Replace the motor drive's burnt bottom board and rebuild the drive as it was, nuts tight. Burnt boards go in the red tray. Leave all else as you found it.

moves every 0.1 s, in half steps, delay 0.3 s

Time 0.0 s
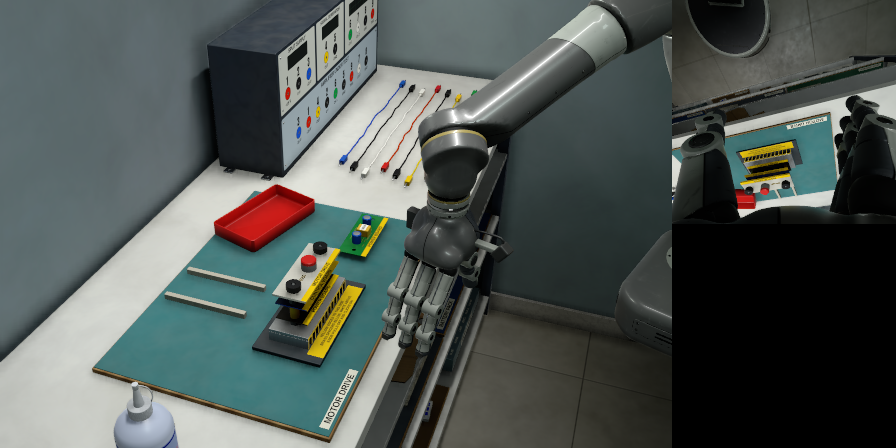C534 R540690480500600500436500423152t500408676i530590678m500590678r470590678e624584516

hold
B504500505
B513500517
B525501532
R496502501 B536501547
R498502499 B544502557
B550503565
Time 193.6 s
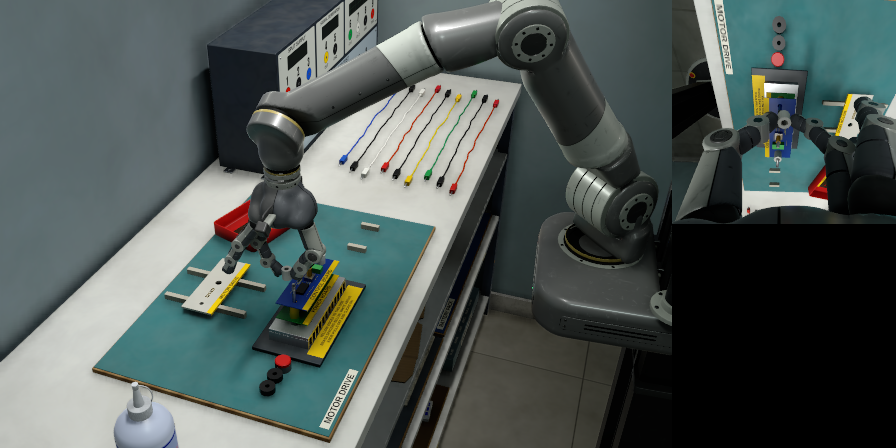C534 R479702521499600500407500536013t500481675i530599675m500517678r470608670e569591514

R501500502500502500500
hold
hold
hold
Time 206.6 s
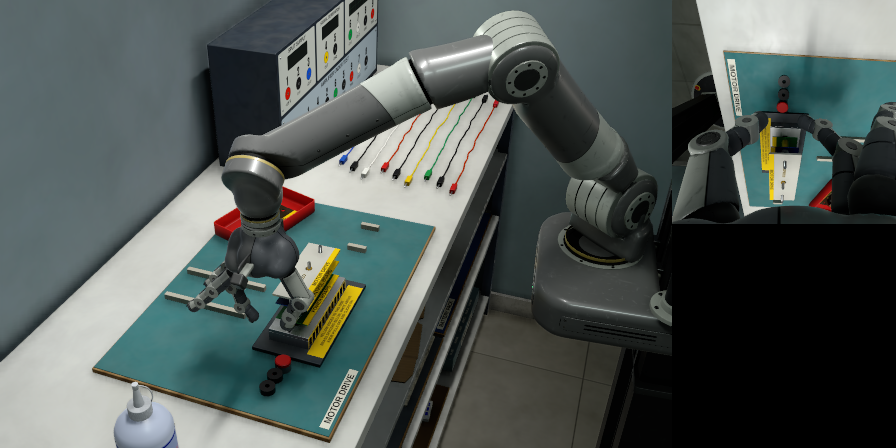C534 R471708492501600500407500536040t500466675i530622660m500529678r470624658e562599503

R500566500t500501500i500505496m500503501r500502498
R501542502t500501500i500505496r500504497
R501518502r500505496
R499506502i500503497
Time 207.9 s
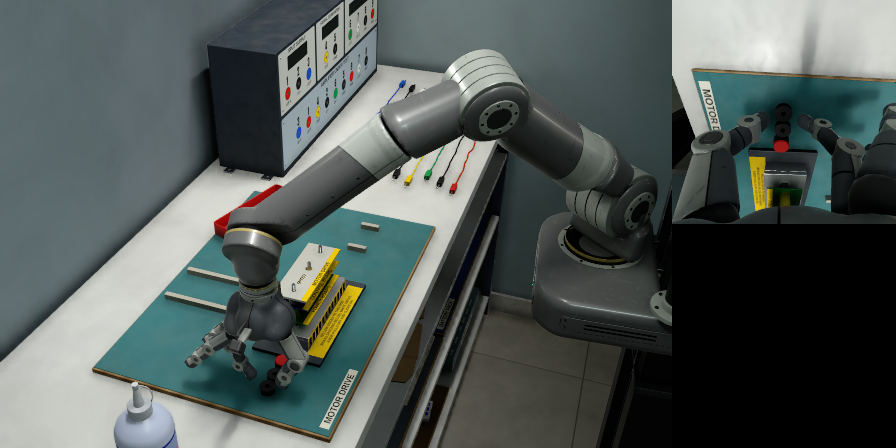C534 R470734487500600500407500536036t500469676i530624657m500528678r470625657e552611497

hold
Rt500501500m500497499
R502502499t500503498i500496503m500492497r500497502
Rt500506498i500493506m500488496r500493506
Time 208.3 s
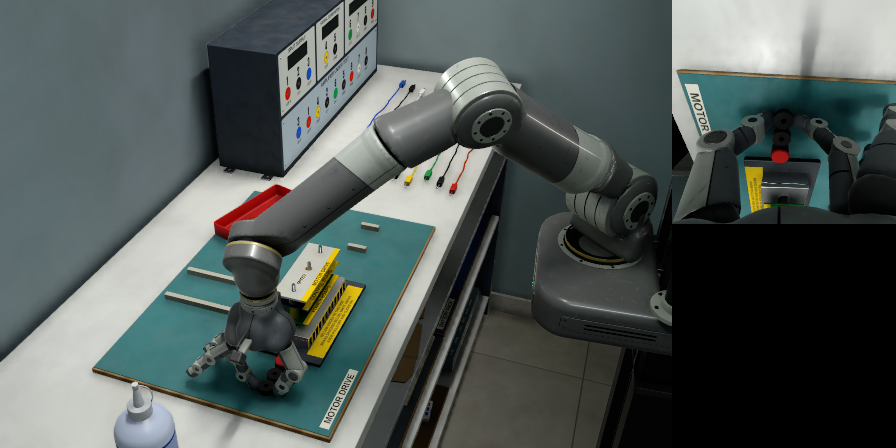C534 R469739488500600500407500536024t500475676i530624657m500523678r470625657e550614496

R502498499t500506498i500492506m500488496r500493506
R500484500t500506498i500492506r500492506
R500466500t500507498i500492506r500492506
R500442500i500492505r500492506e521476498
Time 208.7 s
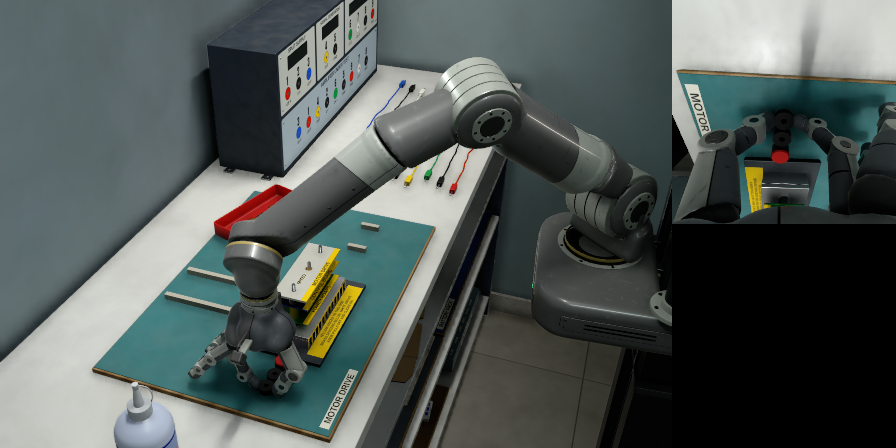C534 R470739488500600500407500536022t500476675i530620661m500521678r470620661e550614496

R502424501i500492505r500492505
R501408502i500492505r500492505
R502404509500498500500i500492505r500492505
R507404521500490500500i500492505r500492505
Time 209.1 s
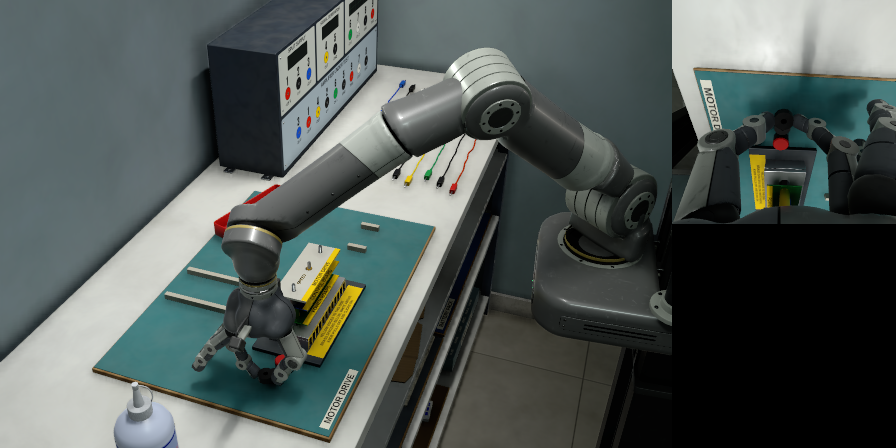C534 R470729488500600500407500536022t500476675i530610668m500521678r470611668e553610497

R513412537501484498500i500491504
R521436560501474498500
R528462578501466498500
R533482590501462498500
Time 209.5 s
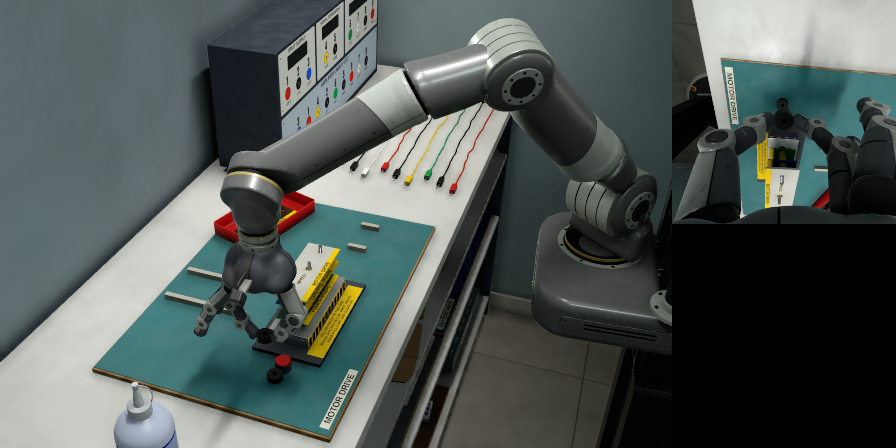C534 R471708491499600500405499531022t500476675i530601674m500521678r470601674e561601501

R534494595501458498500
R534500595500458500500
R534500595502460501500
R535500593502460499500
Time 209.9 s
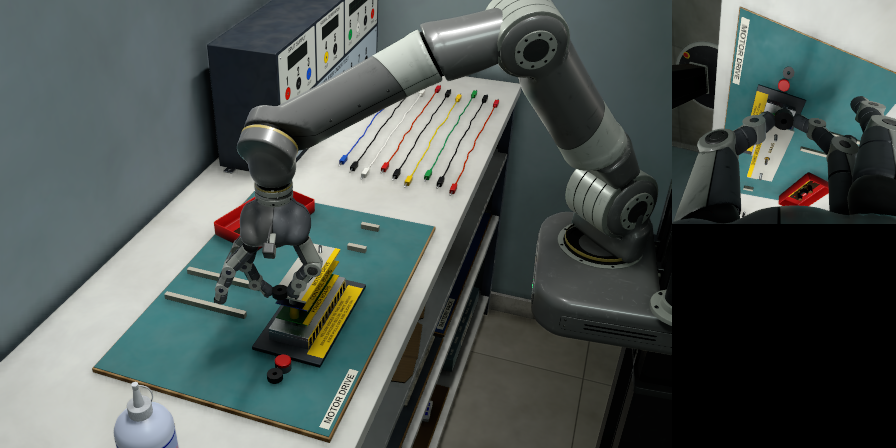C534 R478701511500600500400500501022t500476675i530595675m500521678r470599675e568592514

R533500592501458498500
R530500585501462498500
R529500576500466500500
R526504570500470500500e511494520
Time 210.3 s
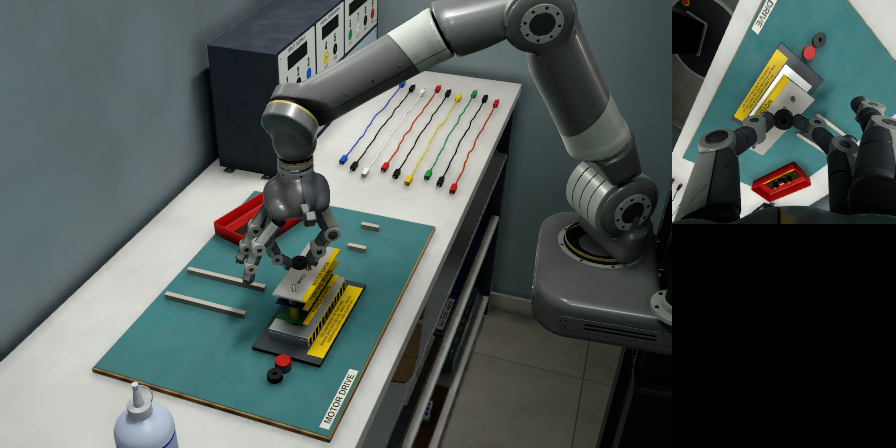C534 R485701532500600500405500469022t500476675i530595675m500521678r470599675e573587523

R524508565501472498500
R516514546502480499500
R510518530502488501500
R505512514
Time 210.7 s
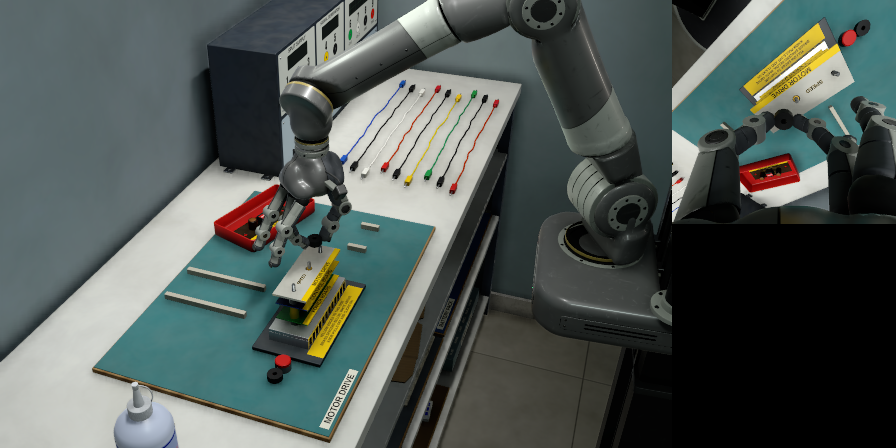C534 R491702546500600499414499449022t500476675i530595675m500521678r470599675e576586528

hold
hold
hold
hold
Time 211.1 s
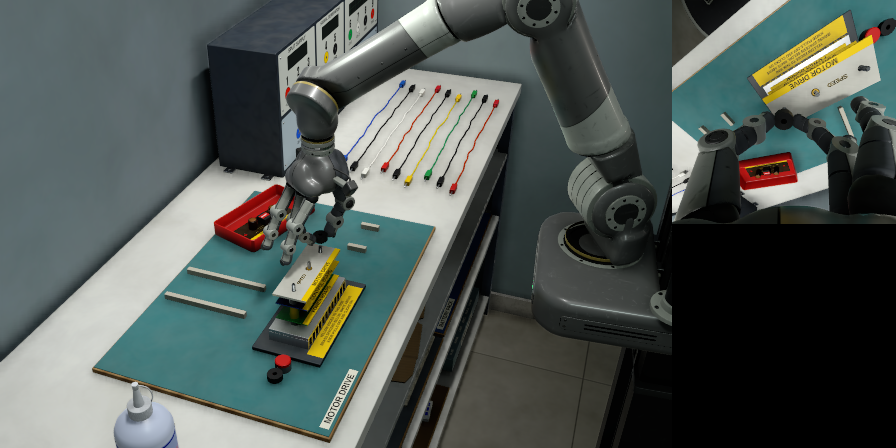C534 R492704552500600500418500442022t500476675i530595675m500521678r470599675e575586530

R500506500
R501514498
R501514498
R500510500
R500506500
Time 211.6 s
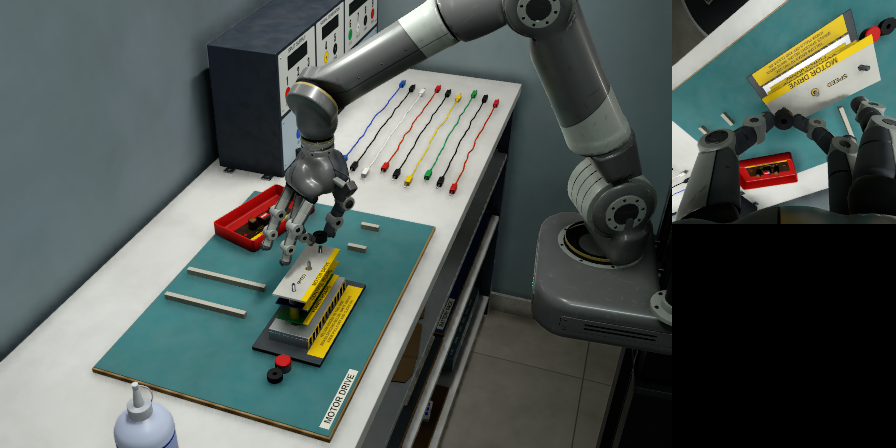C534 R492705552500600500418500442022t500476675i530595675m500521678r470599675e575586530

hold
hold
hold
hold
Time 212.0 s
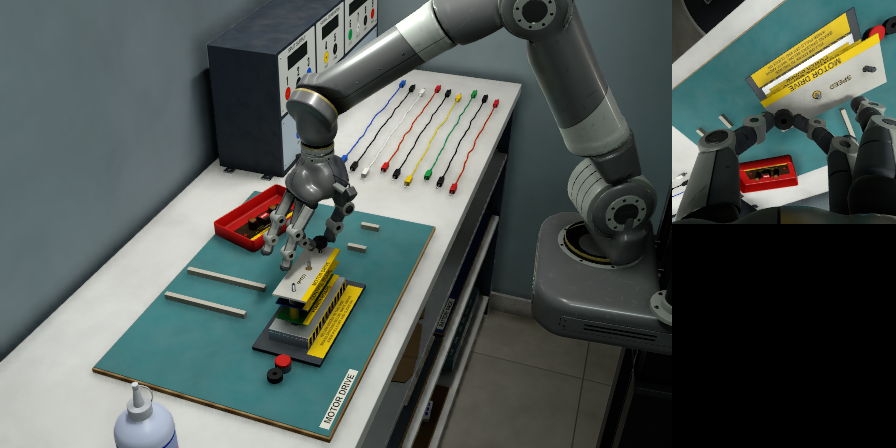C534 R492707552500600500418500442022t500476675i530595675m500521678r470599675e574587530

R502506501
R502514501
hold
hold
R500500500
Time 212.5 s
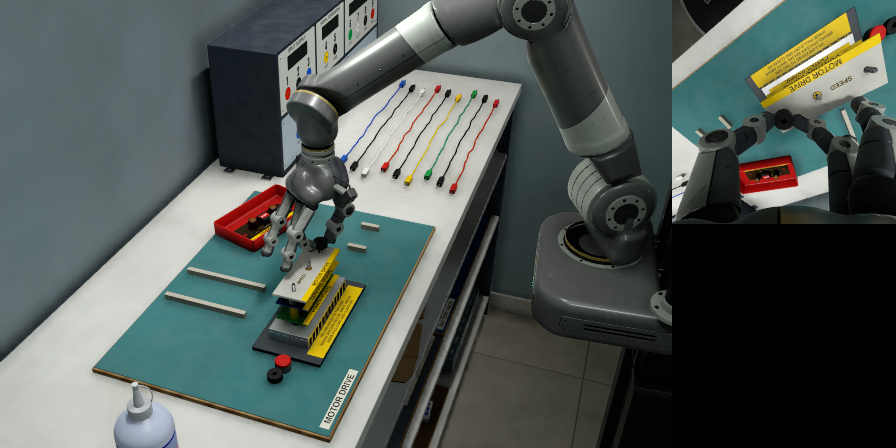C534 R492708552500600500418500442022t500476675i530595675m500521678r470599675e574587530

hold
hold
R500502500500544500500t500511496i500501500m500483494r500501499
R499504502500588500500t500515495m500478491
R499502502500604500500i500500501r500500499
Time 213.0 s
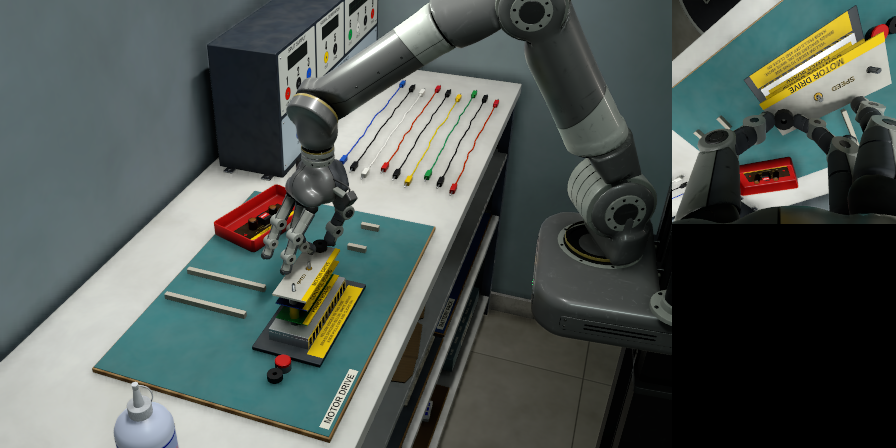C534 R492709552500600500418500442022t500476675i530595675m500521678r470599675e573587530

R500502500500606500500i500499501r500498501
R500502500500606500500r500496501e492508471
R499502502500604500500r500496502
R499502502500606500500
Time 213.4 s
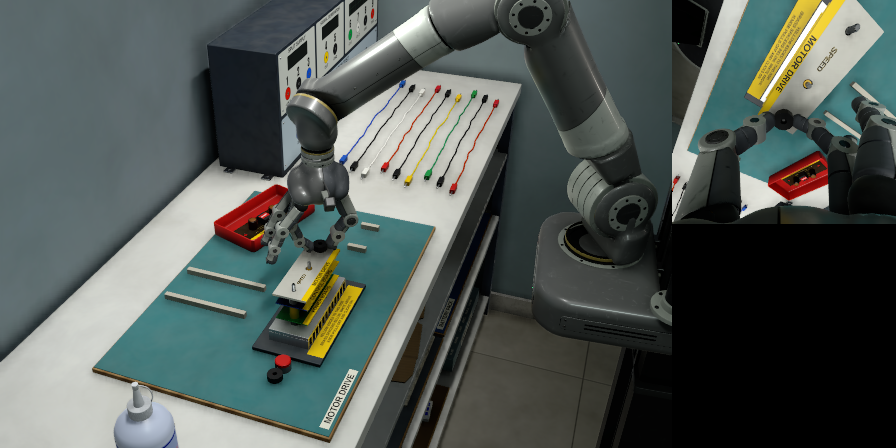C534 R492710552500600500400500503020t500477675i530596676m500520677r470599674e572588526

R499502502500608500500
R499502502500610500500
R499502502500610500500e488512459
R499502502500610500500
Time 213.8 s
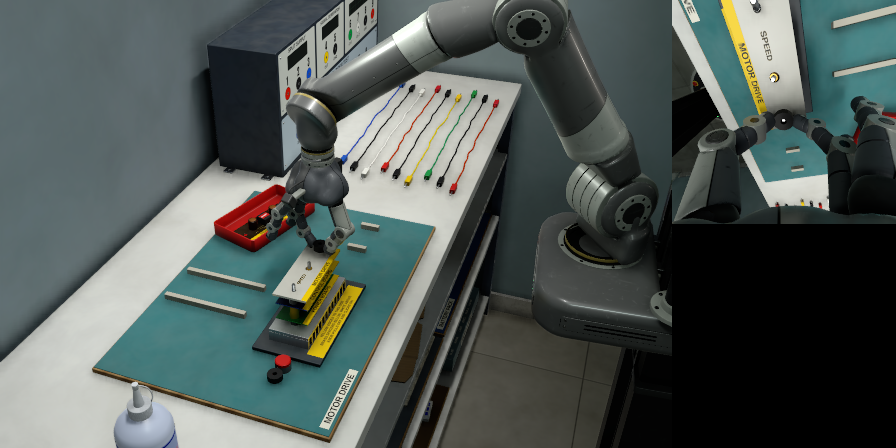C534 R492710552500600500434500575020t500477675i530596676m500520677r470595676e570589520

R499502502500612500500
R499502502500612500500
R499502502502612501500
R499502502502614501500
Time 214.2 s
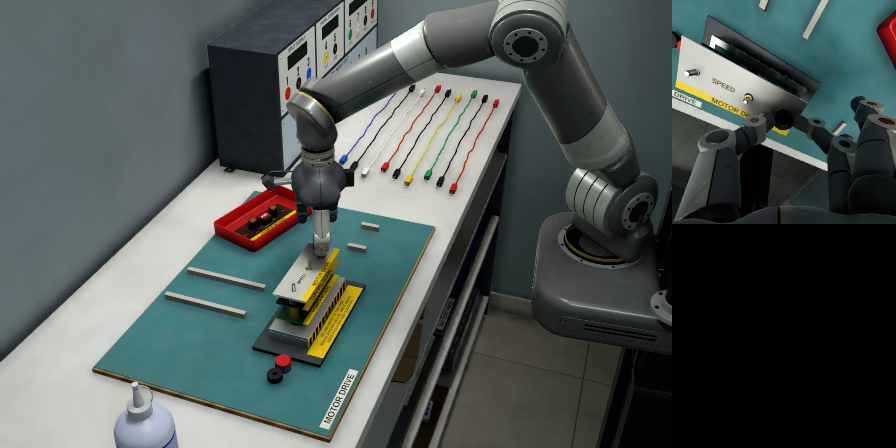C534 R493710552500600500513500599020t500477675i530596676m500520677r470595676e568592511

R499502502500616500500
R499502502500616500500e477544440
R499502502500616500500
R499502502500616500500
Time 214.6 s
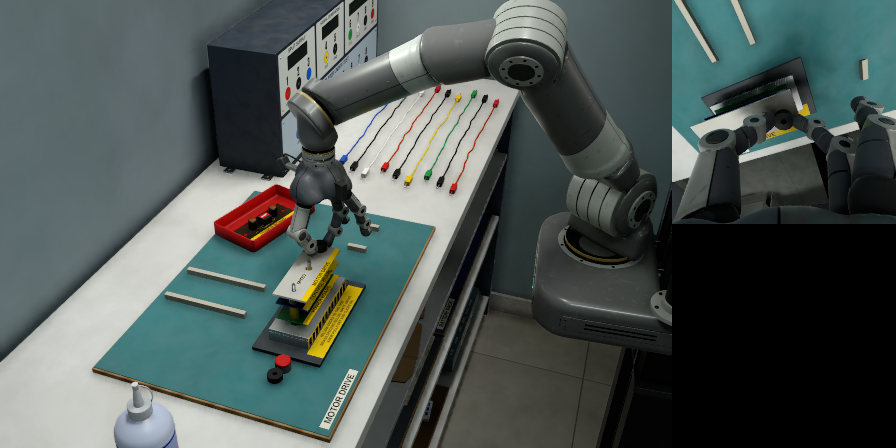C534 R493710552500600500585500553020t500477675i530596676m500520677r470595676e565598501

R499502502500616500500
R499502502501616498500
R499502502500616500500
R499502502500604500500
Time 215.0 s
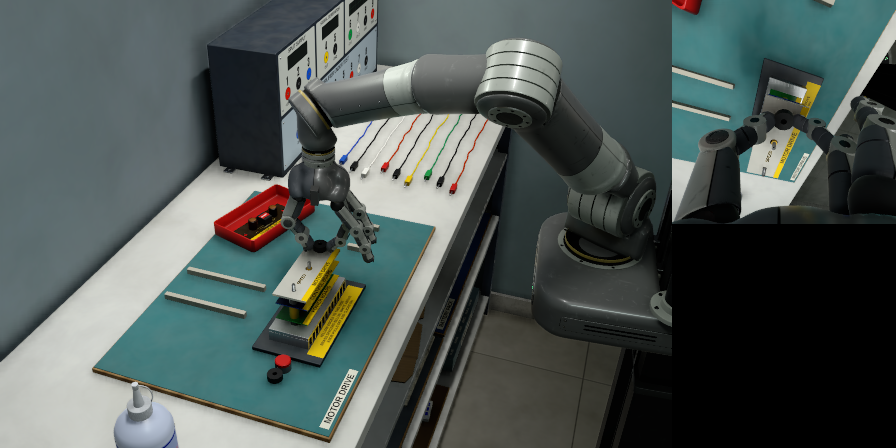C534 R492710552500600500594500467020t500477675i530596676m500520677r470595676e560609487

R501502502500562500500
hold
hold
Ri500499500m500479493
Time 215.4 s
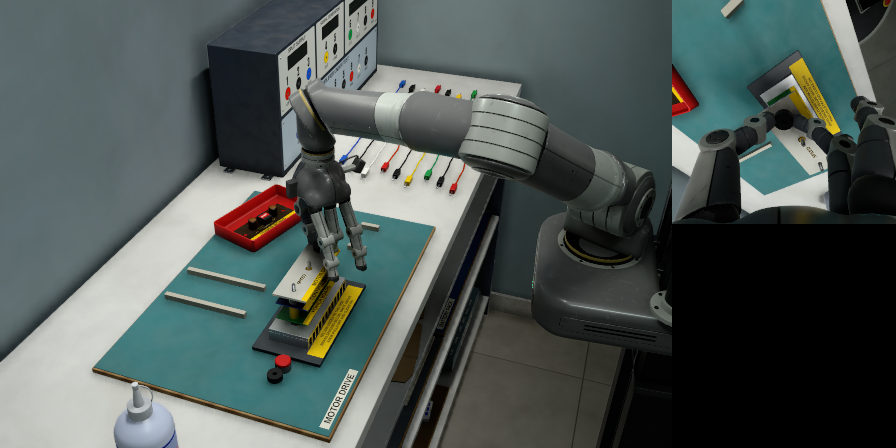C534 R492710552500600500546500411020t500477675i530596676m500520677r470595676e556620479

Rt500507498m500490497
R502502501500490500500t500499500i500501500m500499500e497506497
R502500501500450500500t500498500i500501500m500501500
R502498501500406500500t500497500m500502500
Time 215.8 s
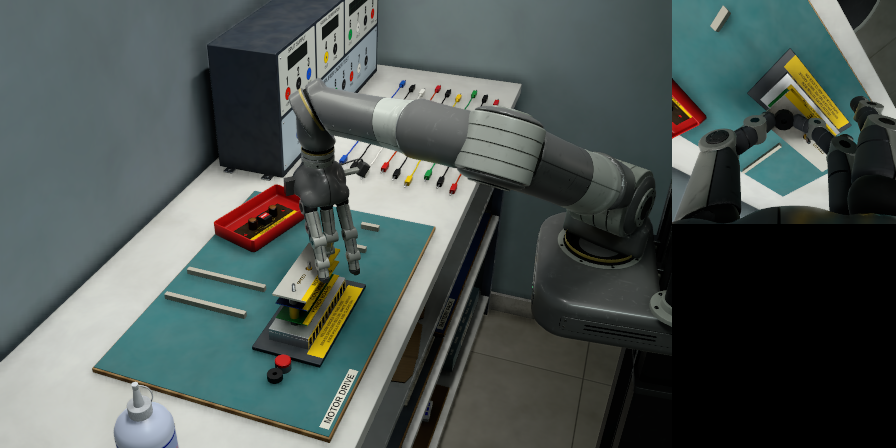C534 R492710552500600500539500408021t500477675i530595676m500521678r470595676e556622478

R501496502500388500500t500496500m500503500
R501496502500384500500m500503500
R500498500500384500500m500502499
R500500500500384500500i500512494m500502500r500512493
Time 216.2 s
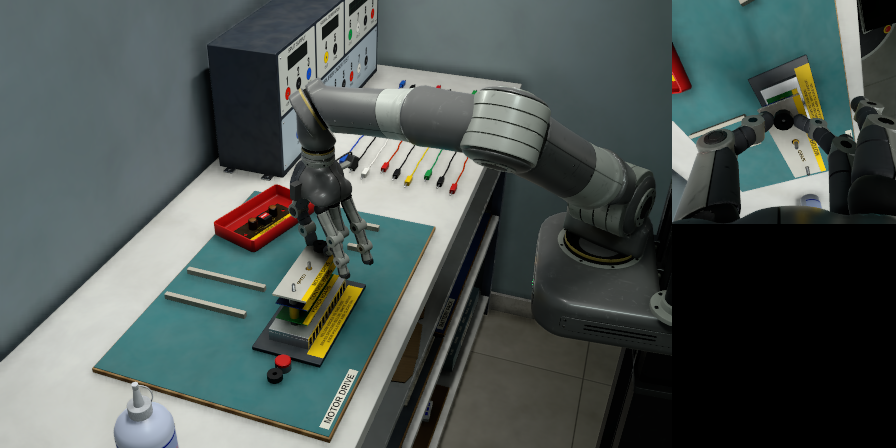C534 R493710552500600500577500437026t500474676i530596676m500523678r470595676e558616481

R499500502500384500500t500499500i500517490m500502500r500517491
R499498502500386500500i500520487r500517490
R500498500500386500500t500499500i500517488r500516489
R500500500500386500500i500512490r500513490
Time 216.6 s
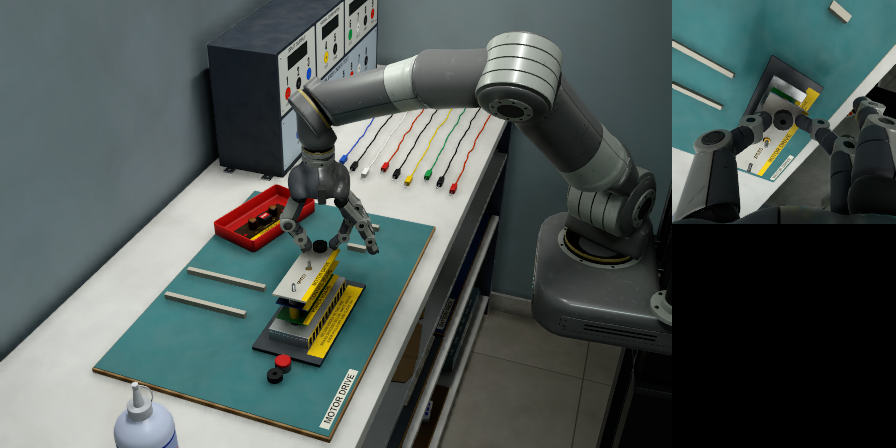C534 R493710552500600500598500521031t500471676i530602673m500526678r470600674e563603494

R500500500500384500500i500507494r500510492
R500500500500386500500i500504496r500506495
R500500500500388500500
R500498500498390499500
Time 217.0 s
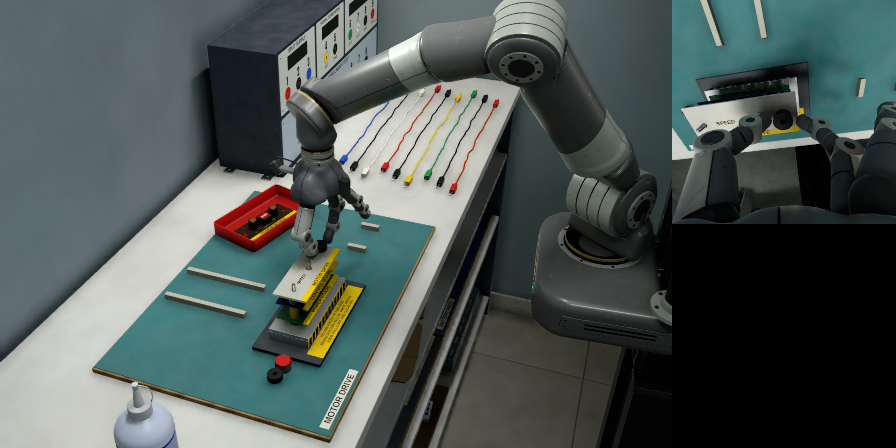C534 R492710552500600500533500594033t500471676i530622659m500527678r470621660e568593509

R500498500498390499500r500501499
R499500502500392500500e507492527
R500500500500394500500
R501500498500394500500
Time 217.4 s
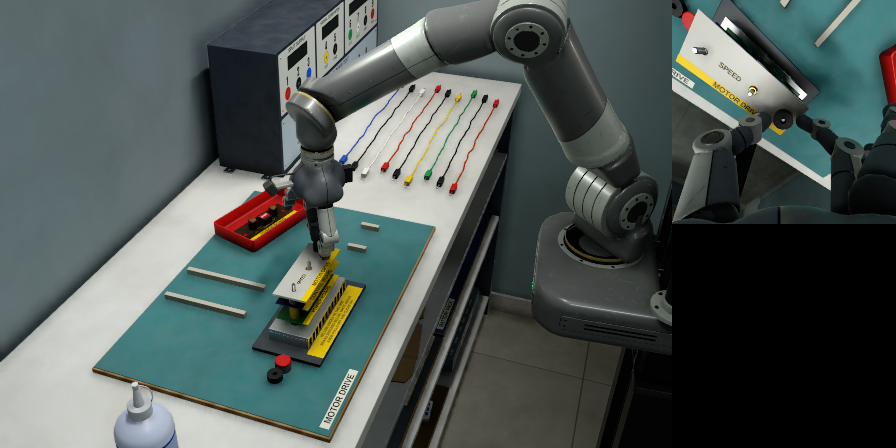C534 R492709552500600500449500586033t500471676i530624657m500527678r470624657e570590519

R500500500500396500500
R500502500498396499500
R500502500498396499500t500505500m500496500
R500502500500396500500
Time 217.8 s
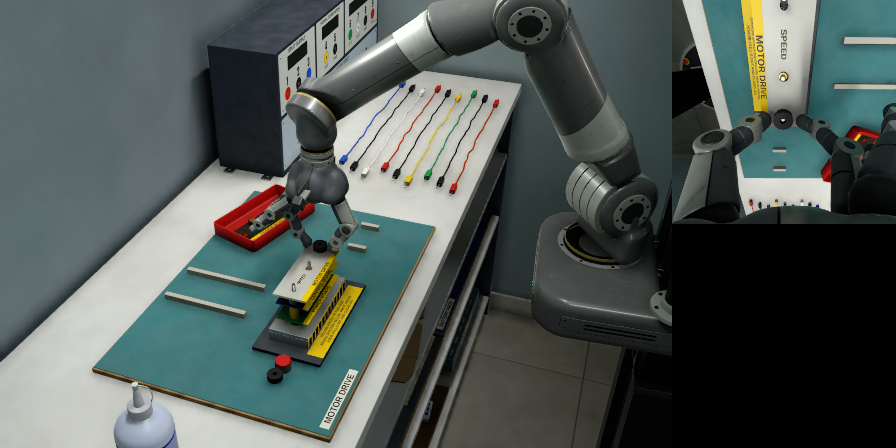C534 R492709552500600500402500521033t500470676i530624657m500527678r470625657e572588525

R502502501500408500500t500505500m500496500
R500502500500450500500t500505500m500496500
R500500500500502500500t500502500m500499500
R500500500500554500500t500506498i500497503m500491497r500497503e497502481
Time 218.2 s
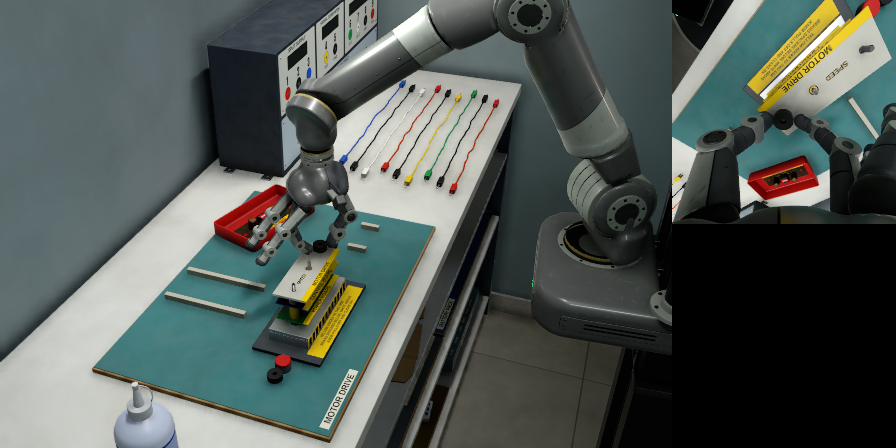C534 R492710552500600500416500446026t500474676i530624657m500523678r470625657e572587530

R500500500500590500500t500511496i500495505m500483494r500493506
R500500500500604500500t500514494i500493506m500477491r500493506
R500500500500606500500i500492506m500479492r500492506
R500500500500606500500t500515494i500492506m500478491r500492506
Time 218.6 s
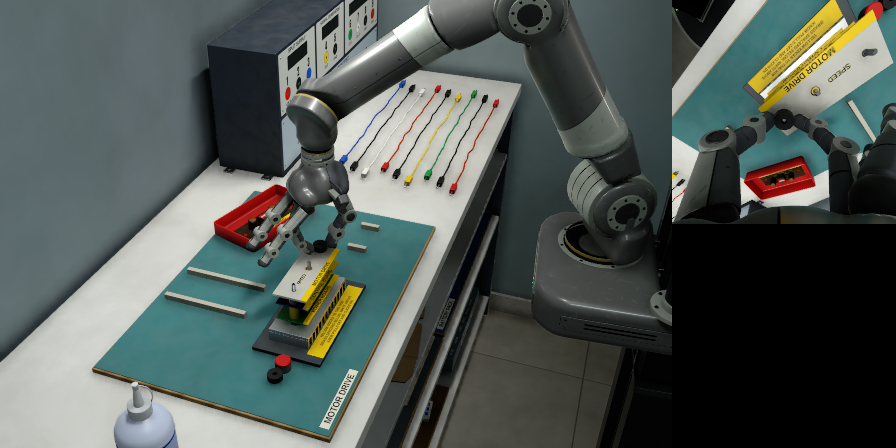C534 R492710552500600500406500466022t500476676i530623658m500522678r470624658e572587529

R500500500500604500500t500515495i500492506r500492506
R500500500500606500500i500492505r500492505
R500500500500608500500i500492505r500492505e492510462
R499500502500610500500i500492505r500492505
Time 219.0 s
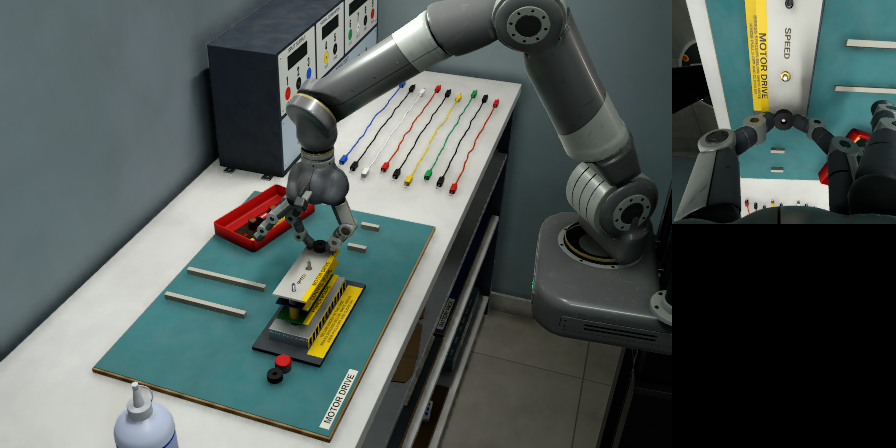C534 R492710552500600500411500546021t500477675i530614665m500520677r470614666e571589524

R499500502500610500500i500492505r500492505
R499500502500610500500i500492505r500493504
R499500502500612500500
R499500502501616498500
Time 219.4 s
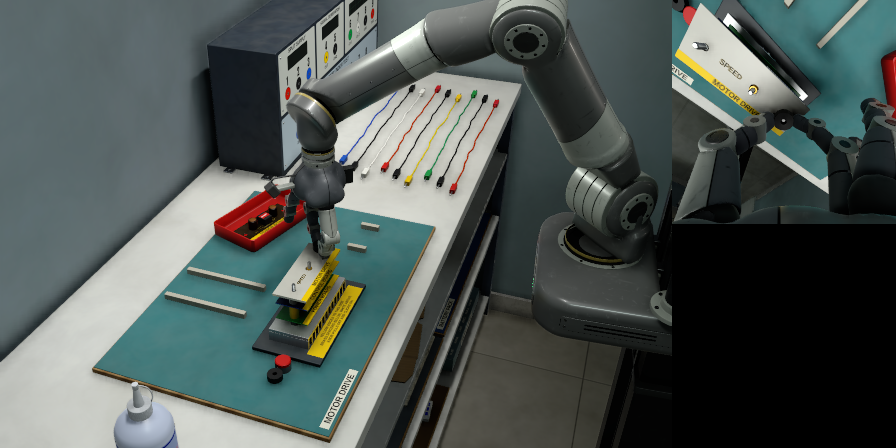C534 R493710552500600500486500599021t500476675i530603672m500520677r470603673e569591514

R499500502502616499500e483528443
R499500502502614501500i500500499r500498500
R499500502500616500500
R499500502500616500500r500498501
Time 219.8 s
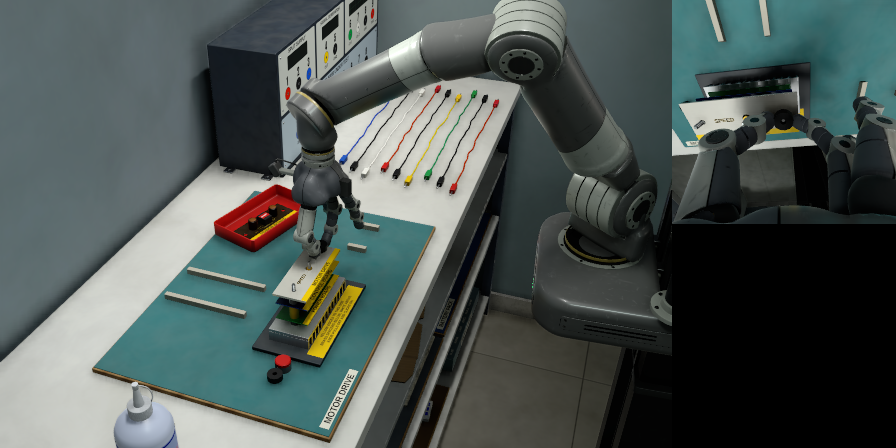C534 R493710552500600500568500574021t500476676i530598676m500520677r470599675e566596504

R499500502500616500500i500497501r500498501
R501500502500616500500
R501500502501616498500
R501500502501614498500
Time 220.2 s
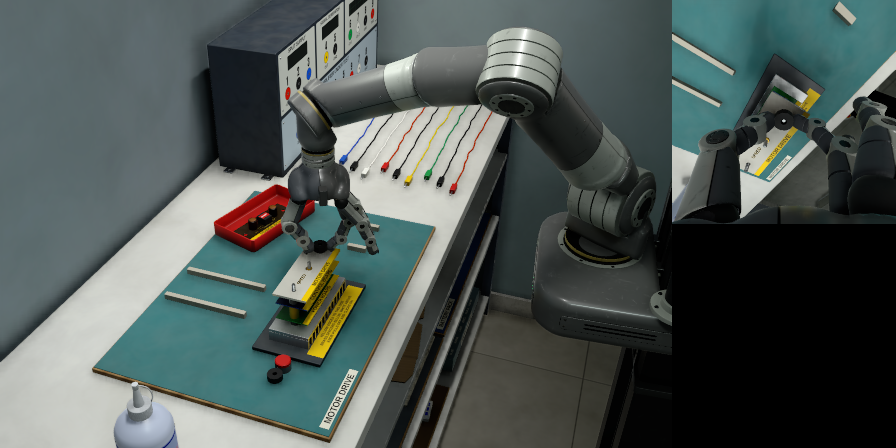C534 R493710552500600500600500504020t500477676i530598675m500520677r470597675e563602495

R501500502500614500500
R501500502500594500500
R501500502500546500500
hold
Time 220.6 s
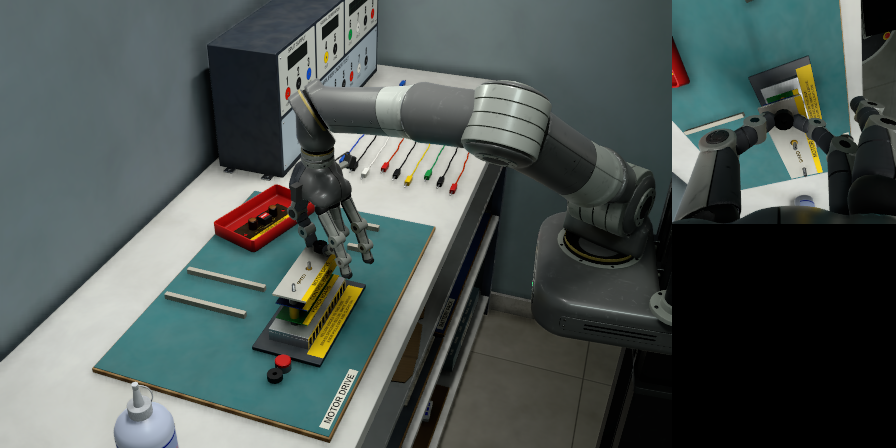C534 R492710552500600500566500425020t500477676i530595676m500520677r470595676e558615483

R502500501500500500500
hold
hold
Rt500509497m500488496e495512496
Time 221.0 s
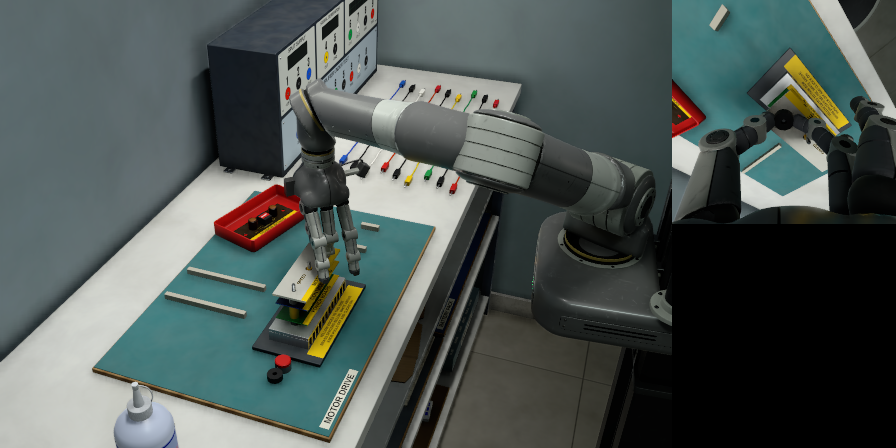C534 R492710552499600500539500408020t500477676i530595676m500520677r470595676e555622478

R501498502501490498500t500501500m500499500
R502496501501450498500t500499500m500501500
R502496501500408500500t500497500m500502500
R503496503499388502500t500496500m500503500
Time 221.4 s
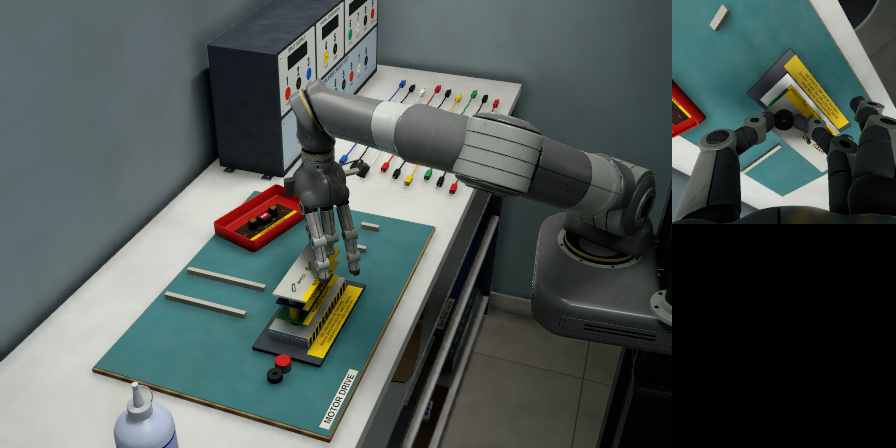C534 R492710552500600500540500408021t500477676i530595676m500521678r470595676e555624477

R502496501500384500500m500503500
R500498500500384500500t500497499m500502499
R500500500500384500500i500504498r500504498
R499500502500386500500t500499500i500515492m500502500r500516491
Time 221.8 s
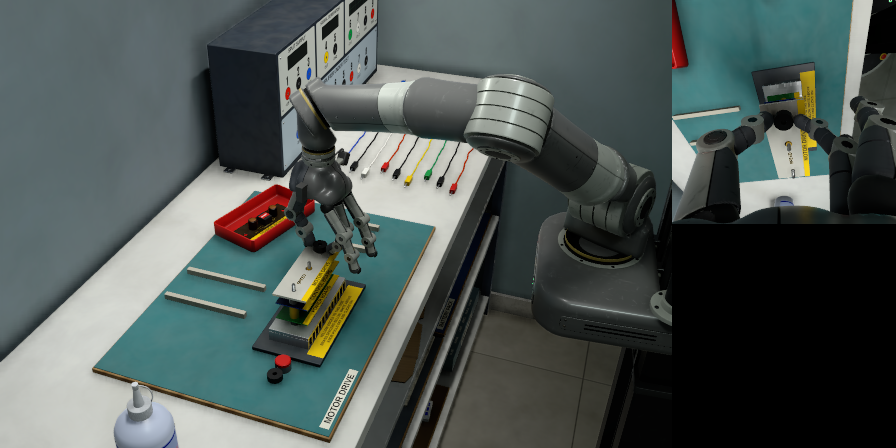C534 R493710552500600500590500456028t500473676i530595676m500524678r470595676e559613484

R499498502500386500500i500520489r500520489
R500498500500386500500i500519488r500519488
R500500500500384500500i500515489r500514489
R500500500500384500500i500510492r500506495e514476547
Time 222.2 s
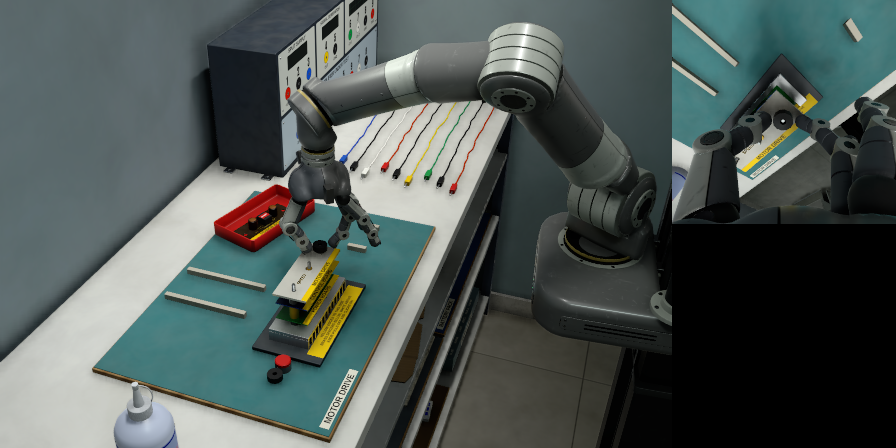C534 R492710552500600500585500552033t500471676i530607670m500527678r470608669e565599499

R500498500500386500500i500507494r500504497
R500498500500388500500
R500500500498390499500r500505496
R500500500498390499500r500505495
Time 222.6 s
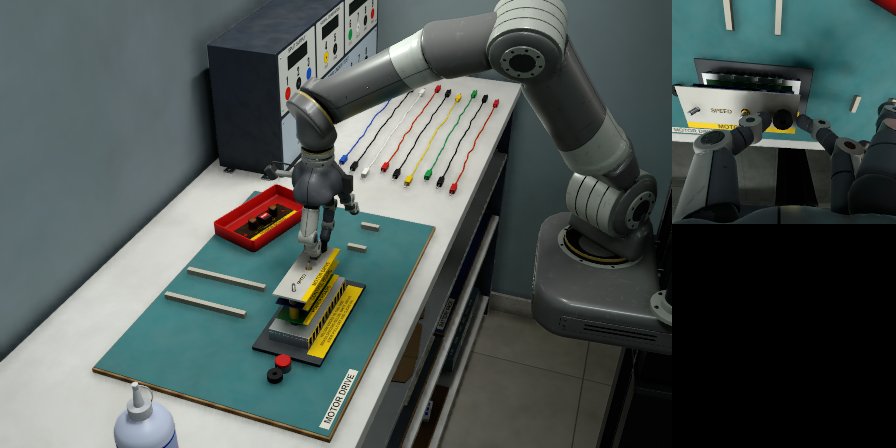C534 R492710552500600501523499597033t500471676i530622659m500527678r470617663e567594508

R499500502500390500500
R500500500500392500500r500504496
R501500498500396500500r500503497e504494522
R500500500500398500500r500503497
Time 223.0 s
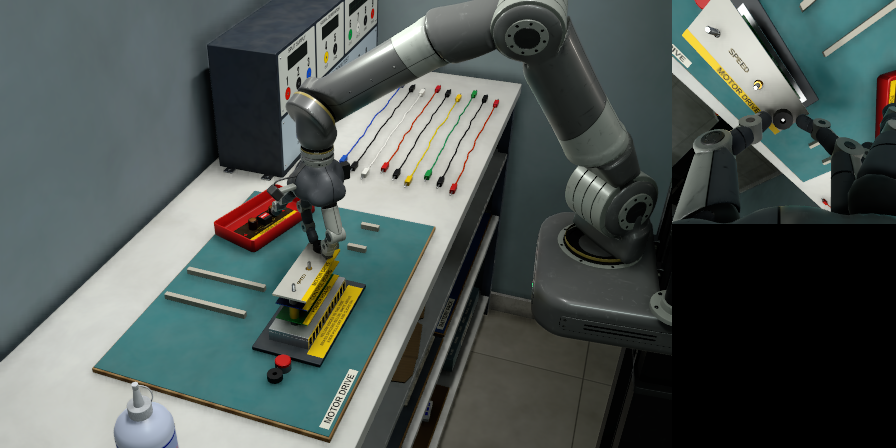C534 R492709552500600500432500573033t500471676i530624657m500527678r470621661e571589520

R500502500500396500500
R500502500500394500500t500505500m500496500r500505495
R500502500500396500500
R500502500500410500500t500505500m500496500
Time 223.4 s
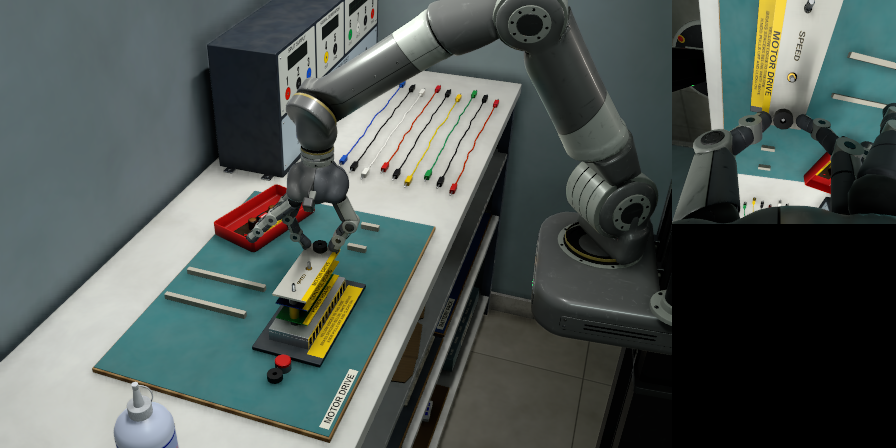C534 R492710552500600500401500512033t500471676i530624657m500527678r470619662e571588524

R500500500500450500500t500505500m500496500
R500500500500500500500t500499500m500496500
R500500500500554500500t500504499i500499501m500495499r500505495
R500500500500592500500t500509496i500495505m500487495r500502498e492506475
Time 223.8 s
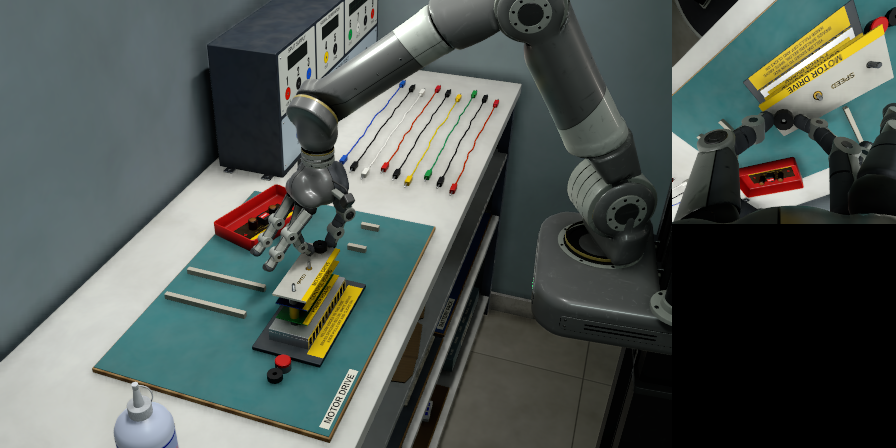C534 R492710552500600500419500442025t500475676i530624657m500523678r470619662e572587530

R499500502500604500500t500516494i500493506m500480491r500498502
R500500500500606500500i500492506m500479491r500495504
R499498502500606500500t500516495i500492506m500479492r500494504
R499498502500604500500i500492506r500494504
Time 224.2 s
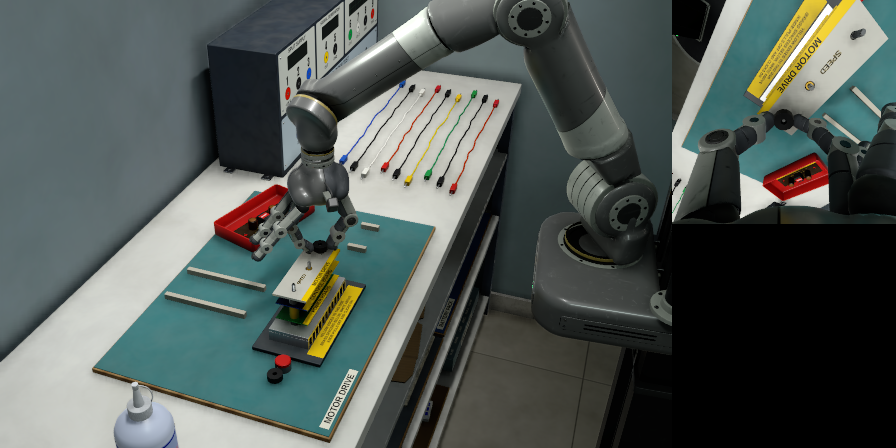C534 R492710552500600500401500487022t500476676i530622659m500521677r470618663e572588527

R499498502500606500500i500492505r500494504e493508467
R499498502500610500500i500492505r500492505
R499500502500610500500i500492505
R499500502500608500500i500492505r500495503
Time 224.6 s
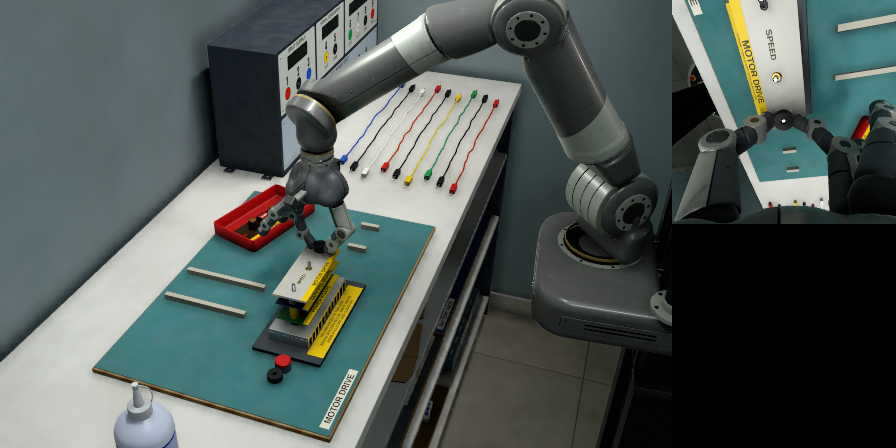C534 R492710552500600500422500563021t500477676i530612667m500520677r470611668e570589522

R499500502502610501500i500492505r500496502
R499500502502614501500e489520451
R499500502500616500500
R501500502500616500500t500515494i500499500r500497501
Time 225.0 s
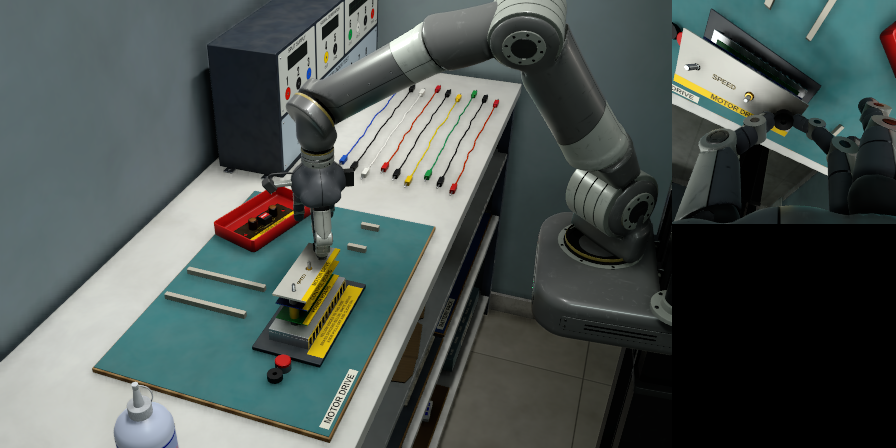C534 R492710552500600500496500600021t500477676i530602673m500520677r470604673e568592514

R501500502500616500500
R501500502502616501500i500499500r500496501
R501500502500616500500i500498501r500496502e478548438
R501500502500616500500
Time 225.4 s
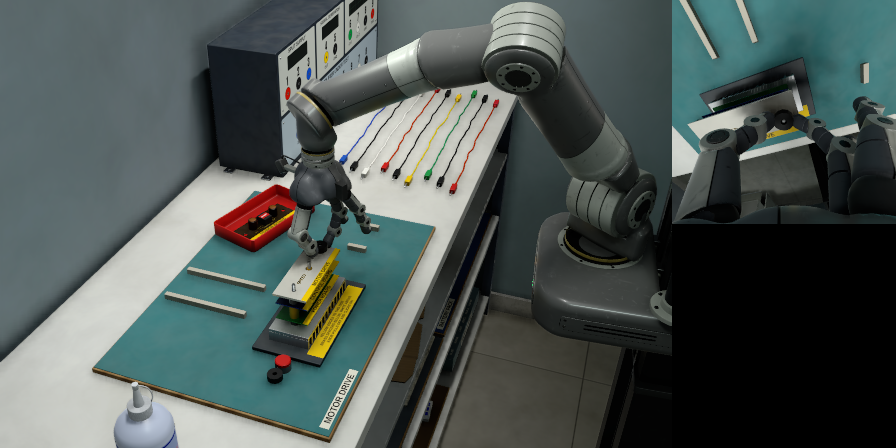C534 R493710552500600500576500565021t500477676i530598675m500521677r470599674e566596503

R499500502501614498500i500497501r500498501
R501500502501616498500
R501500502500616500500
R502500501500616500500
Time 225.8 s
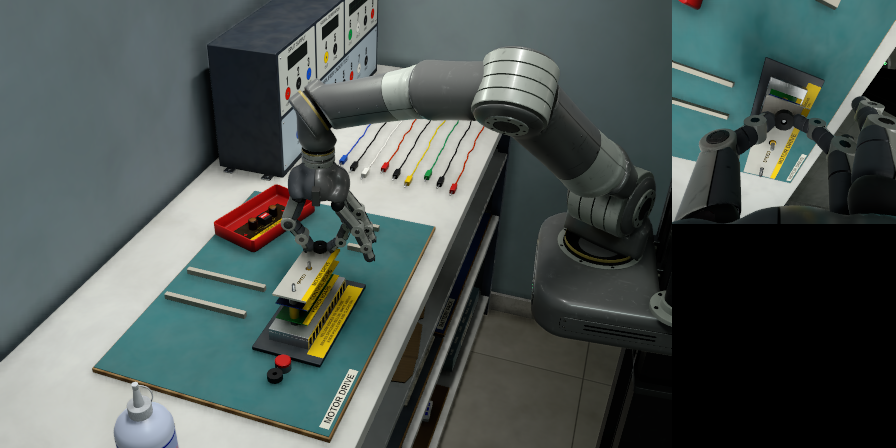C534 R492710552500600500596500471021t500477676i530596676m500521677r470595676e560610487

R502500501500594500500
R500500500500546500500
hold
hold
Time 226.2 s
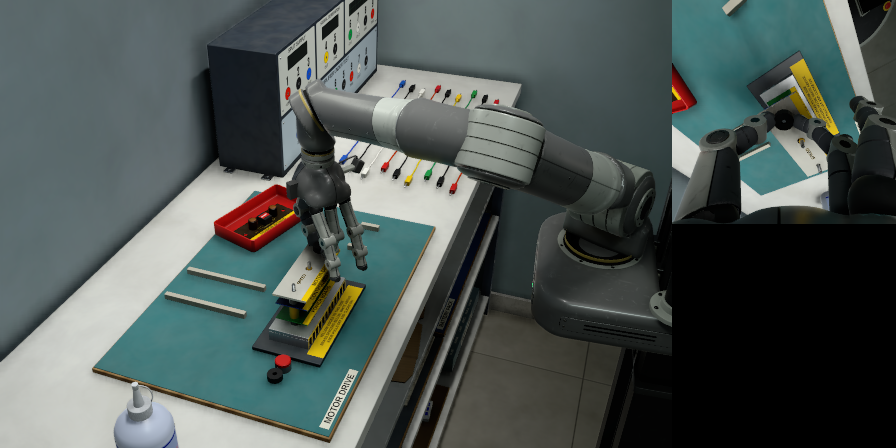C534 R492710552500600500549500413021t500477676i530594676m500521678r470595676e556621479

R502498501t500512496m500483494
R502498501500490500500t500505499m500493498e499504498
R502496501500450500500t500499500m500501500
R502494501500408500500t500498500m500502500
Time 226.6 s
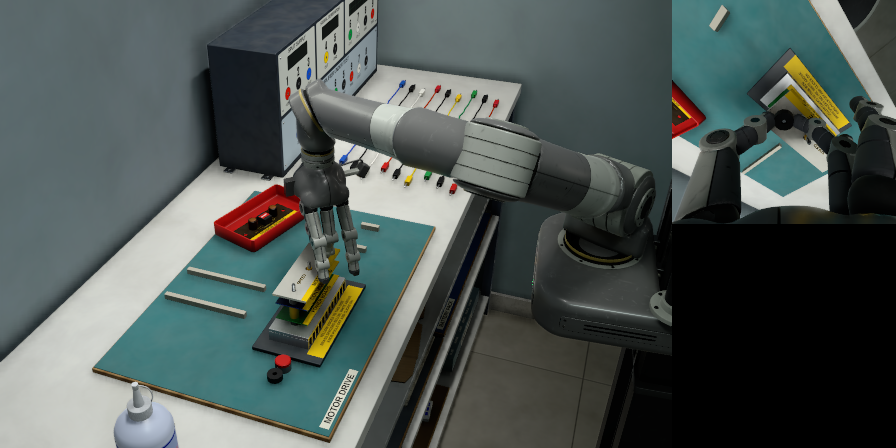C534 R492710552500600500539500408021t500477676i530594676m500521678r470595676e554625477

R501494502500388500500t500497500m500503500
R501496502500384500500t500497500m500504500
R500500500500384500500t500497499
R500500500500384500500
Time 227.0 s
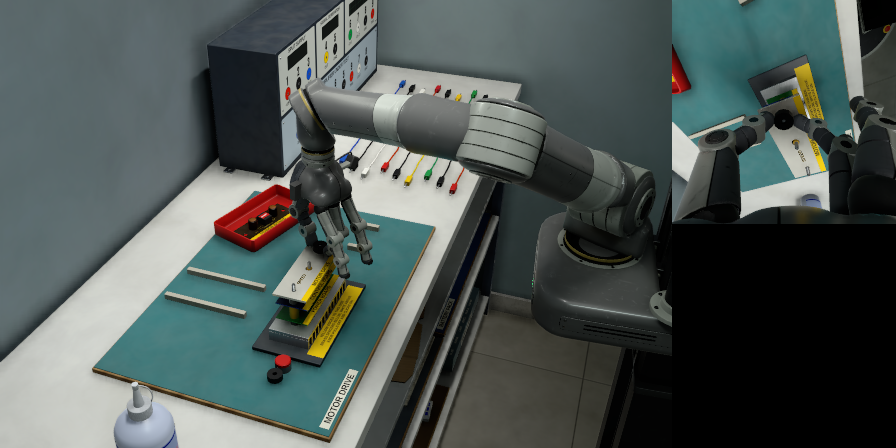C534 R493710552500600500584500446026t500474676i530594676m500524678r470595676e558615482

R500498500500384500500i500514493r500514493
R500498500500386500500t500499500i500520489m500501500r500520489
R500500500499386502500i500520488r500520488
R499500502499384502500i500515489r500515489
